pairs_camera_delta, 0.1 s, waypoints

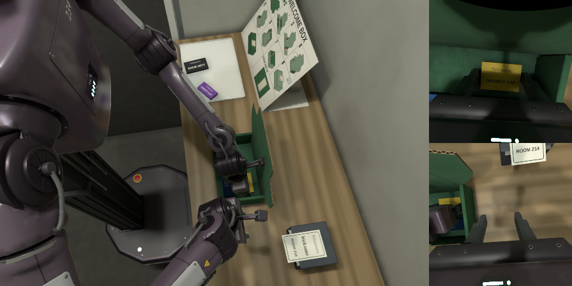R 81 233 817, 37 35 86, 11 90 -42, 50. L 104 135 991, 30 37 88, 11 90 -42, 79. Base. Camera 1775, -3 -42 -91

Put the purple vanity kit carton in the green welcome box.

R: position x=+0 y=-1 z=+0 | L: position x=-11 y=-21 z=-45 rotation rx=+0.2 ry=+0.4 rz=+0.5 | base forward=+0 left=+0 turn_left=+0.0
